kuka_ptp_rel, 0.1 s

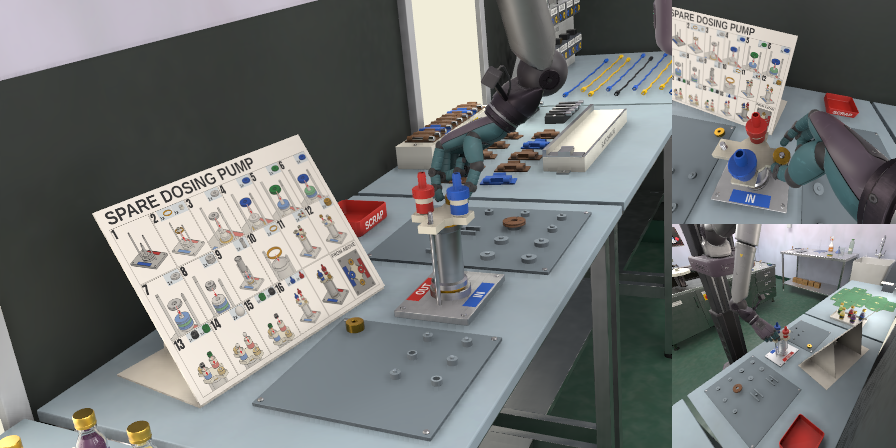R joints 4 77 -19 108 -42 -60 58, 492 -45 962, 9 46 -88, 98 -17 1, 19, tips 15 22 124, 15 67 125, 6 45 63, -10 43 56, -22 42 51. Torso joints 971. Base. Camera -12 1119 1369, 50 -80 -32, -86 -49 -13

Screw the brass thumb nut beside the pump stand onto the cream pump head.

PTP_REL {A1 -0.65, A2 1.84, A3 -2.65, A4 -6.70, A5 -10.32, A6 -3.63, A7 0.93}
GRIP(15.3)
SET_index({index_x 0.0, index_y -3.1, index_z 0.0})
SET_middle({middle_x 0.0, middle_y -2.1, middle_z 12.0})
SET_ring({ring_x 0.1, ring_y -3.2, ring_z 10.1})
SET_little({little_x 0.6, little_y -3.0, little_z 9.0})
